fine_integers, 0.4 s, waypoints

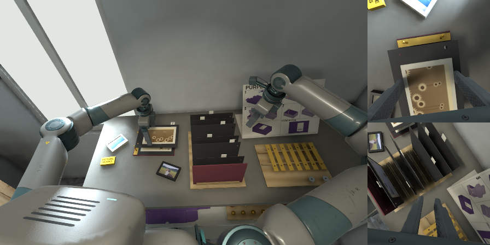R 547 -457 274, 20 16 -97, 68 -73 2, 26. L 709 2 91, 0 0 -100, 99 -17 0, 114. Base. Camera 19 -142 907, 67 -4 -74, -12 -99 -6
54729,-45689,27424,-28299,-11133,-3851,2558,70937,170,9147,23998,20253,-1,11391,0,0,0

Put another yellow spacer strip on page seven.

52690,-54370,15896,-31096,-2269,-1185,2558,70929,146,8171,24004,20277,-5,10089,-7,-17,1
